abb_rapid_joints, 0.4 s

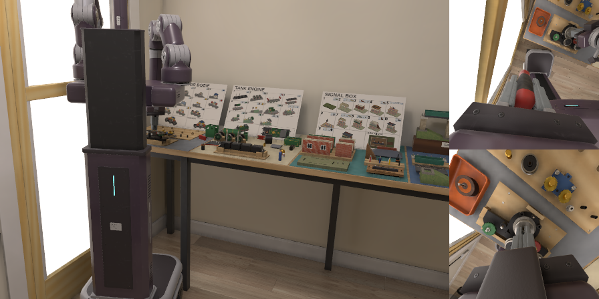R joints -30 37 47 87 6 -2 -6, 388 -1 67, 16 9 -98, 50 -86 0, 4. L joints 13 -8 4 142 0 43 159, 263 237 358, -1 0 -100, -13 -99 0, 30. Torso joints 824. Base. Camera -1618 -545 507, 96 8 -26, 9 -100 3
T_ROB_R: MoveAbsJ [-29.9,37.1,46.9,86.8,5.9,-1.5,-6.3], vmax, fine, tool0;
T_ROB_R: g_MoveTo 4.1;
T_ROB_L: MoveAbsJ [13.2,-8.0,3.9,141.6,0.0,43.0,159.4], vmax, fine, tool0;
T_ROB_L: g_MoveTo 30.0;
Set_torso [823.8];
Set_base [0.0,0.0,0.0];

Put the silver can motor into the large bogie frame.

T_ROB_R: MoveAbsJ [-29.9,37.5,48.3,85.2,4.6,-1.8,-4.9], vmax, fine, tool0;
T_ROB_R: g_MoveTo 0.0;
T_ROB_L: g_MoveTo 20.6;
